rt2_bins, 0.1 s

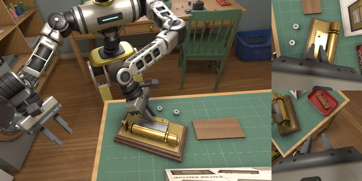R 530 -299 961, 38 32 -87, 65 -76 0, 35. L 528 7 886, 32 36 -88, 74 -67 0, 15. Base. Camera 890 -144 1413, -69 19 -70, 36 93 -10

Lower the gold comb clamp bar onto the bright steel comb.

0 128 128 128 128 128 128 175 128 128 128 128 128 128 176 128 128 128
